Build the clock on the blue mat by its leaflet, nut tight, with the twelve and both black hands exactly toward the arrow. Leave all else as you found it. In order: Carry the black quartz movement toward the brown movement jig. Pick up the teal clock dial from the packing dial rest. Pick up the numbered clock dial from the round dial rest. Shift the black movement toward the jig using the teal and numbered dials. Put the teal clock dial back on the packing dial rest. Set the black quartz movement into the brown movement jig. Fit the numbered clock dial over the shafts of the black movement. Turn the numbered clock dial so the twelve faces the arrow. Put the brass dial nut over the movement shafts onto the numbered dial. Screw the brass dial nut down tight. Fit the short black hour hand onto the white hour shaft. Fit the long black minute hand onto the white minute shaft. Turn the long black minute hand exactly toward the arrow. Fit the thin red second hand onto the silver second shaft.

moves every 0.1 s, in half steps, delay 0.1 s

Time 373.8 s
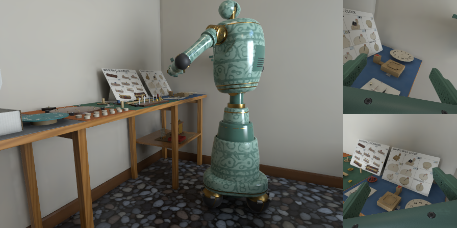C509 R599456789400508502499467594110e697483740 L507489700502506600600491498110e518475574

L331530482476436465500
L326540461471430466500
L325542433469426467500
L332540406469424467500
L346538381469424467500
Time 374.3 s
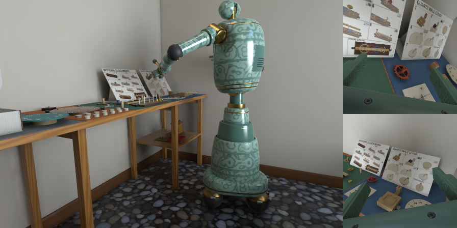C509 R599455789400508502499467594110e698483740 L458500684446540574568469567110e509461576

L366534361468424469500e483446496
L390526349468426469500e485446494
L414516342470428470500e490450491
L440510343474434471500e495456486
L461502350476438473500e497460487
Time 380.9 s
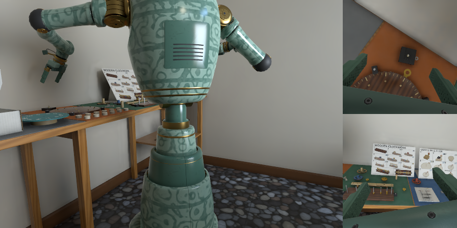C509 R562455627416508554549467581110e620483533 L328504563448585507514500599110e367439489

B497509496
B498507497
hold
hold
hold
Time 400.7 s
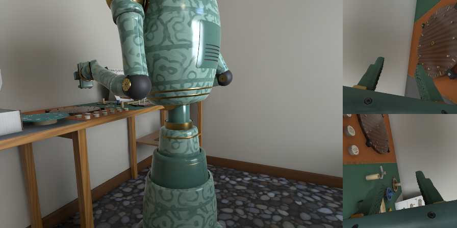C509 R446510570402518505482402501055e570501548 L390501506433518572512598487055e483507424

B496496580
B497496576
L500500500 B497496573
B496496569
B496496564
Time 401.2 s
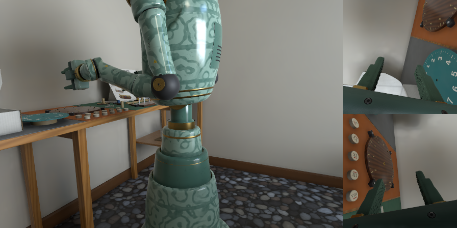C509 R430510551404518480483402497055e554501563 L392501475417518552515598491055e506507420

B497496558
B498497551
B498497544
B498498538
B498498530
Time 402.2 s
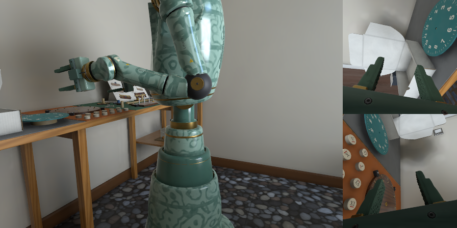C509 R420510529412518456484402492055e539501571 L402501447406518529517598495055e524507421

hold
L503524513
L506552526
L509576539
L509590546
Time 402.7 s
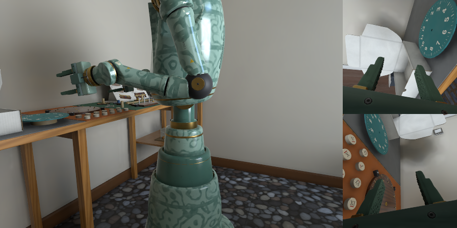C509 R420510529412518456484402492055e539501571 L403511452406517529517598495055e526507424

L506598549
L498594549500502500500
L481580545
L466564539
L460540529
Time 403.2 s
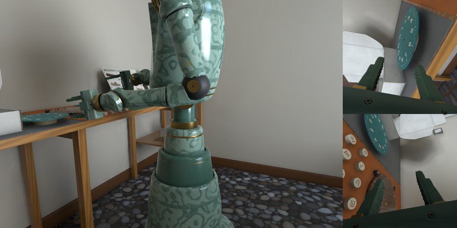C509 R420510529412518456484402492055e539501571 L401532463406517530516599495055e519509427

L465518516
L480506505
hold
hold
hold
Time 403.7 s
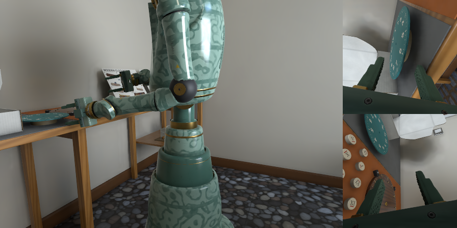C509 R420510529412518456484402492055e539501571 L395536466406517530516598495055e514510429

hold
L484496506
L466492512
L457494516
L457496514
L464498512
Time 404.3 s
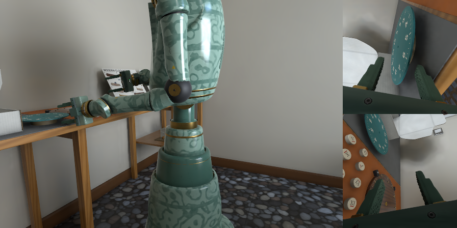C509 R420510529412518456484402492055e539501571 L387535469406517530516598495055e506511432

L471500509
L480500507
L486498505500500500478
L493498502
L498496500500498500473
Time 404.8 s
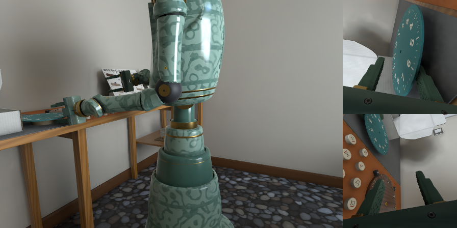C509 R420510529412518456484402492055e539501571 L381535471406517530517598495033e501511434

L500494500
L500494500
L500496498
hold
hold
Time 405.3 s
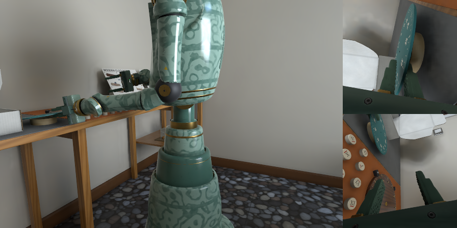C509 R420510529412518456484402492055e539501571 L381534471406517530517598495013e502511435

L500498500500500500486
hold
hold
hold
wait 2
L502480500500500502500
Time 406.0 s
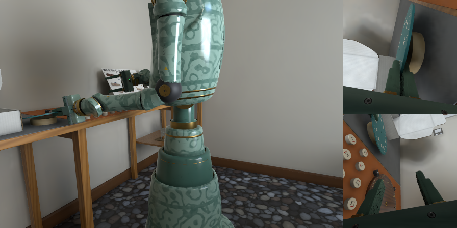C509 R420510529412518456484402492055e539501571 L381534471406517530517598495003e502511435

L502456500501500504500
L504436499502500507500
L511428499502500507500
L517426496502500507500
L524428494502500507500
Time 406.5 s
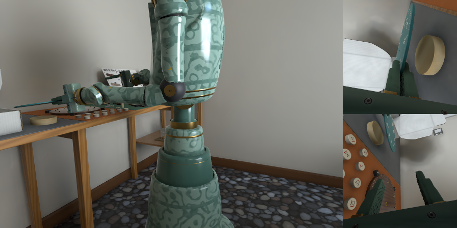C509 R420510529412518456484402492055e539501571 L383518470405513530513599496003e507510439

L527430490502500509500e526500488
L529434491502500509500
L525446492502502507500
L517458496503502505500
L511478499
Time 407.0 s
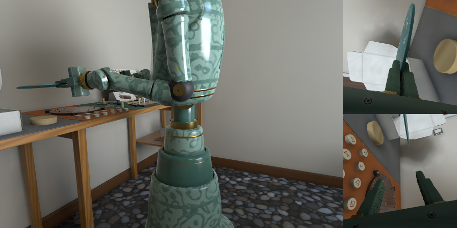C509 R420510529412518456484402492055e539501571 L390502468405507531507600498003e513510438

hold
L500498500
hold
hold
Le499500489
Le496500476
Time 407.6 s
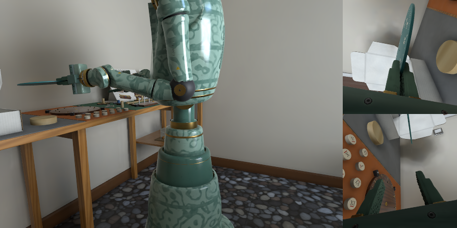C509 R420510529412518456484402492055e539501571 L390502468405507531507600498003e513510437

Le495502472
hold
L500498500500500502500
hold
hold
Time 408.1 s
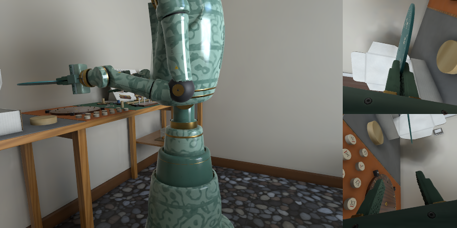C509 R420510529412518456484402492055e539501571 L390502468405507531506600498003e512510434

hold
B495499500
B485498500
B472496500
L508496500 B459494500
B449493500
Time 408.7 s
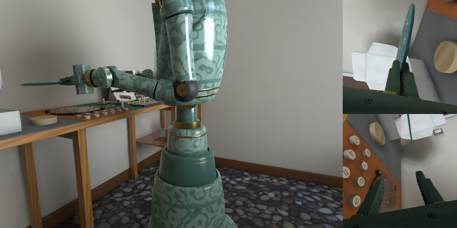C509 R428510530412518456484402492055e550501573 L398502469405507531507600498003e523510435

B442492499
B439491499
B439491500
B442492500
B448493500
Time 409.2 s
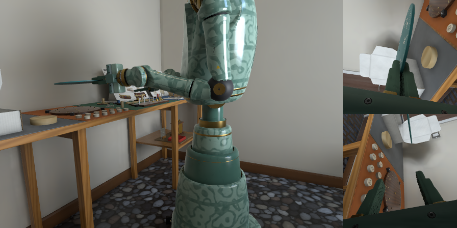C509 R460510534412518456484402492055e582501576 L431502473405507531506600497003e555510439

B457494500
B468495500
B481497499
B493498499
B499496496
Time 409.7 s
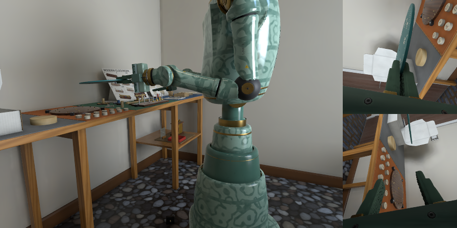C509 R478510536412517456484402492055e597501578 L449502475405507531506600497003e570510440

B500491491
B498484485
B496478479
B495473474
B495468470
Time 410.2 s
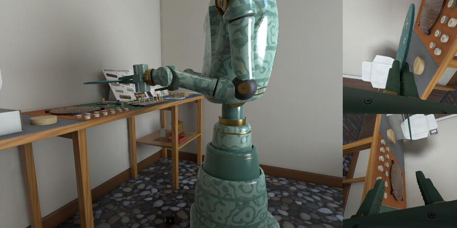C509 R481510549410518461484402493055e604501586 L449502489407507536506600497003e568510450

B494464466
B493460462
B492456459
B492453456
B492452454
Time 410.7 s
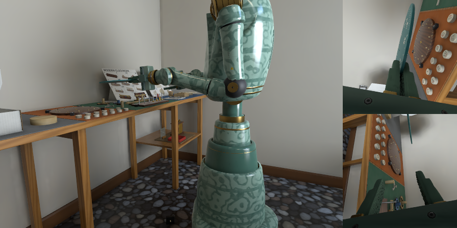C509 R494510583405518474483402495055e621501603 L453502528413507548506600496003e566510474

B491451453
B490449452
B490449452
B491450452
B492452454
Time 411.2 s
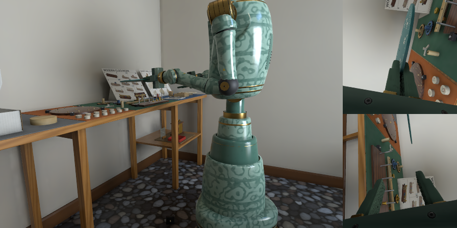C509 R520510626402518493482402499055e646501620 L469502581424507565505600495003e569510502

B492454456
B492456458
B493459461
B494463465
B494468470
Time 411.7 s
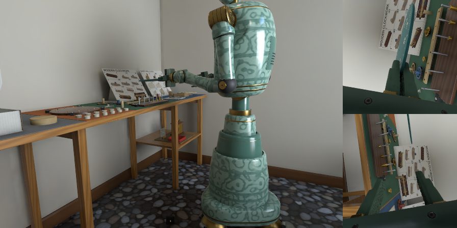C509 R546510656402518508482402502055e669501630 L489502619435507575504600494003e575510526

B495473474
B496478479
B498483484
B499489490
B499495495
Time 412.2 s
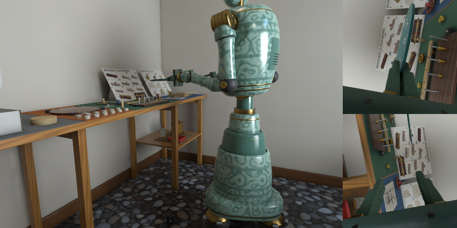C509 R559510668403518515483402503055e680501634 L499502635440507580504600494003e579510537

B501498498
B504496498
B508493496
B512490494
B516486493
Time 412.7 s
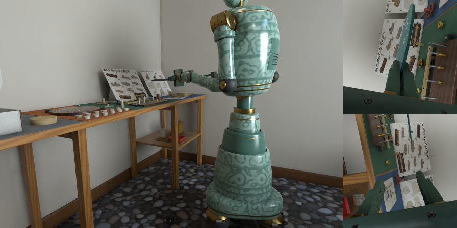C509 R560510674403518516483402503055e681501637 L500502641441507581504600494003e578510542

B519483491
B521481489
B524478487
B527475486
B530473485
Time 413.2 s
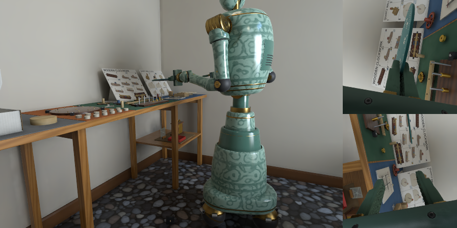C509 R561510692404518521483402504055e680501651 L500502662445507583503600494003e573510559

B532471484
B534469483
B536468482
B537467482
B538466481
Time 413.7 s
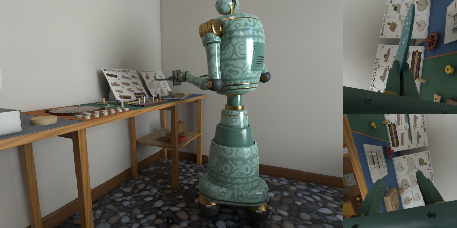C509 R563510717405518526483402505055e680501671 L500502691450507586503600494003e568510587

B538465481
B539464480
B539464480
B538465480
B537466481
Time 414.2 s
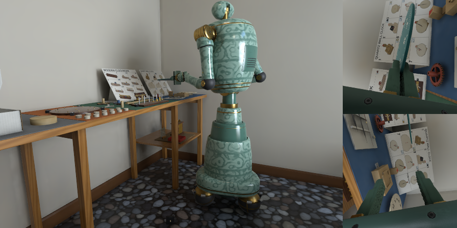C509 R569510752408518534483402506055e682501694 L505502731457507590503600494003e564510619

B537467482
B535468483
B533470483
B531472484
B530473485
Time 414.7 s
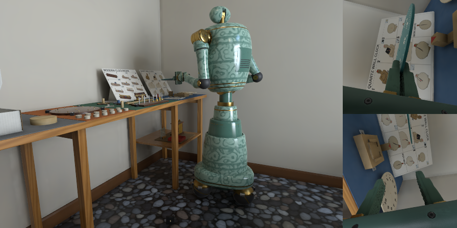C509 R576510780410518540484402507055e685501715 L510502763463507593502600493003e562510647

B527476487
B524479488
B521481490
B517484491
B514487493
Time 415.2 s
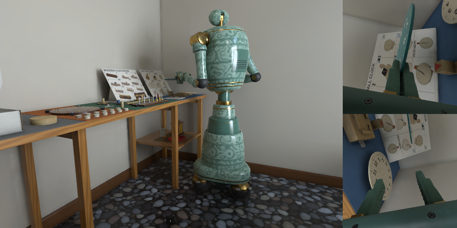C509 R582510798412518543484402508055e687501728 L515502784467507594502600493003e562510666

B511491494
B507494496
B503497498
hold
hold
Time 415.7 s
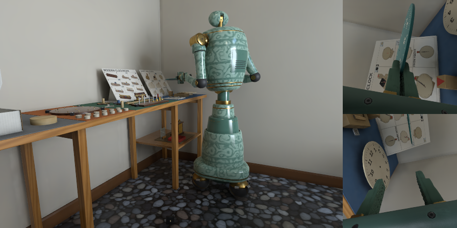C509 R584510802412518545484402508055e688501732 L517502790468507595502600493003e562510671

hold
hold
hold
R501520504
R503544513
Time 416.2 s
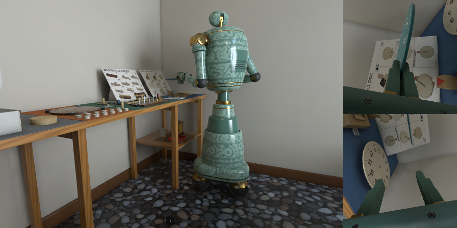C509 R584511802412518545484402508055e689501732 L517502789468507595502600493003e562510671

R503566519
R502578525500502500500
R495582530
R483578533500502500500
R471560534
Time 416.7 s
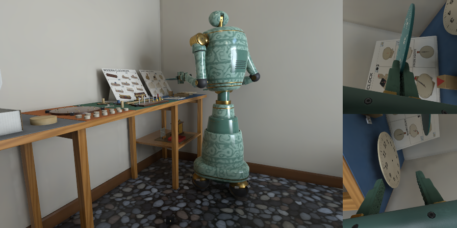C509 R583529809413517546485401508055e691501751 L517502789468507595502600493003e562510671

R463538532
R464518522
R472508514
R484502506
hold
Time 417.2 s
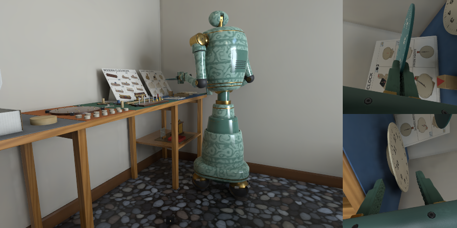C509 R575537815413517546485401508055e684504758 L517502789468507595502600493003e562510671

hold
hold
R485498509
R469498517
R460498521
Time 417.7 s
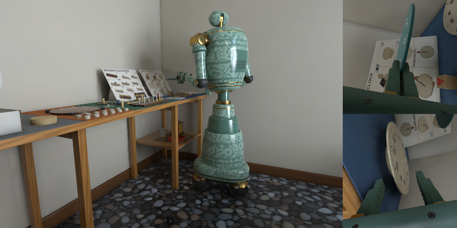C509 R571537818413517546485402508055e680505759 L517502789468507595502600493003e562510671

R462498521
R469498517
R474498512
R481500510
R486500507500500500478
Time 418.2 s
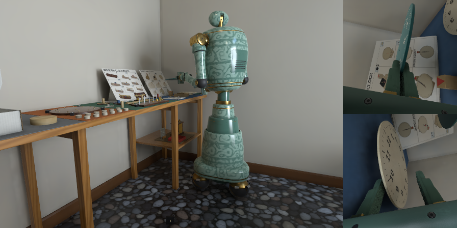C509 R563537822413517546485402508055e672507762 L517502789468507595502600493003e562510671

hold
R500498500500500500460
R502494500
hold
R500496500
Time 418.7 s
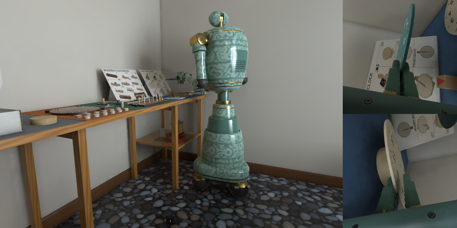C509 R562536822413517546485402508014e671508762 L517502789468507595502600493003e562510671

hold
R500498498500500500486
hold
hold
hold
R500492500501500502500
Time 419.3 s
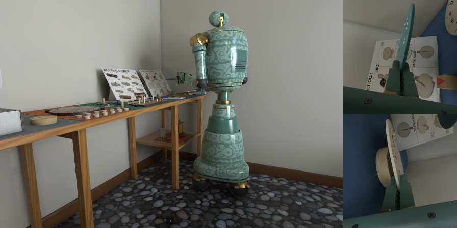C509 R562536822413517546485401508003e671508761 L517502789468507595502600493003e562510671

R500482500503500505500
R500472500504500507500
R500468498506500510500
R500460498504500509500
R502450500502500507500
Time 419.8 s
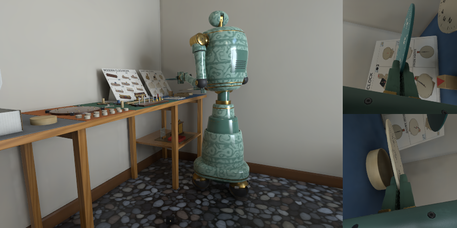C509 R562529822412510547491401505003e673507762 L517502789468507595502600493003e562510671

R507446496
R516444492503500503500
R526446488
R535450484501500502500
R538456481
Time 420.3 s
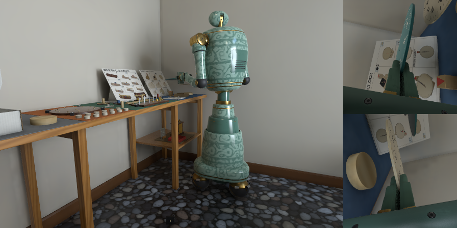C509 R569514819412509546492400504003e675508751 L517502789468507595502600493003e562510671

R538460479501500502500
R533464482
R526472486501500502500
R517482490
hold
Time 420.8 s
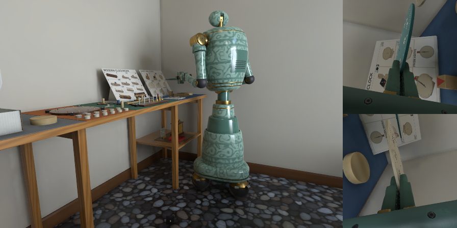C509 R576507815412507546494400503003e681506745 L517502789468507595502600493003e562510671

hold
hold
B499501502
B497503506
B493507513
B489511520
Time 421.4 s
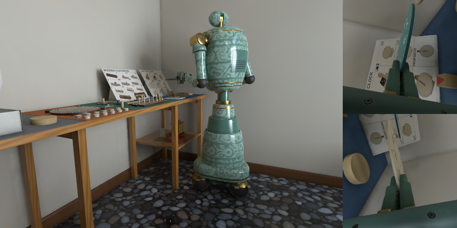C509 R574507814411507545494400503003e680506745 L516502787467507594502600493003e562510668

B485515527
B482518534
B479521540
B476524545
B473526550
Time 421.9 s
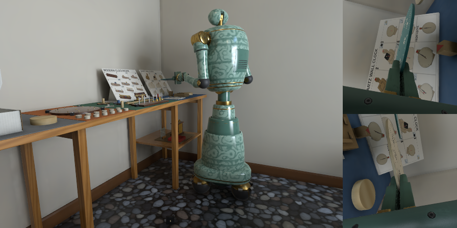C509 R559507795406507534493400503003e672506739 L504502762456507589503600494003e565510647

B470528555
B467531560
B465533564
B463534566
B462535568
